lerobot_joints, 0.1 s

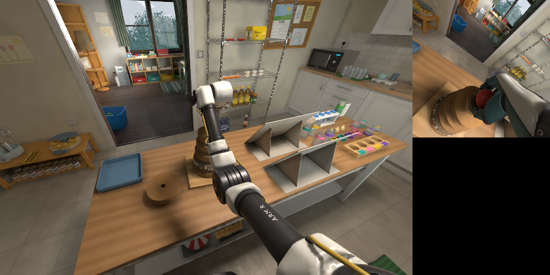R joints 59 2 73 0 -95 1, 662 -254 317, 0 0 -100, 100 -5 0, 32, tips 16 23 124, 22 70 126, 3 71 125, -12 65 122, -27 67 109. Torso joints 389. Base. Head -20 36. Camera 82 -33 706, 75 -28 -60, -34 -94 0
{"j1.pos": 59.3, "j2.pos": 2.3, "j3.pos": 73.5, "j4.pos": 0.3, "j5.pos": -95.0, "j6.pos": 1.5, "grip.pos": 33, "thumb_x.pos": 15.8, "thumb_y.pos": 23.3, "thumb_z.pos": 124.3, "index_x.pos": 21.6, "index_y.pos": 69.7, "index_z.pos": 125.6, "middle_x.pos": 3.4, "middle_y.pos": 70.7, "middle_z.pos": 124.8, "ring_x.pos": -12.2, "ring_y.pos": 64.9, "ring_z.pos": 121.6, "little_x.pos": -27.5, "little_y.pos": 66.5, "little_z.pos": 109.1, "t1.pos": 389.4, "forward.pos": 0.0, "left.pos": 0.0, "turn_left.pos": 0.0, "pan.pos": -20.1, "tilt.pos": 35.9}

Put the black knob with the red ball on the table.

{"j1.pos": 62.2, "j2.pos": 8.1, "j3.pos": 70.0, "j4.pos": 20.7, "j5.pos": -97.1, "j6.pos": -18.9, "grip.pos": 18, "thumb_x.pos": 17.1, "thumb_y.pos": 43.1, "thumb_z.pos": 118.8, "index_x.pos": 20.9, "index_y.pos": 56.5, "index_z.pos": 122.4, "middle_x.pos": 3.9, "middle_y.pos": 65.1, "middle_z.pos": 123.4, "ring_x.pos": -12.2, "ring_y.pos": 64.8, "ring_z.pos": 121.7, "little_x.pos": -27.4, "little_y.pos": 66.4, "little_z.pos": 109.0, "t1.pos": 389.5, "forward.pos": 0.0, "left.pos": -0.1, "turn_left.pos": 0.0, "pan.pos": -20.1, "tilt.pos": 35.9}
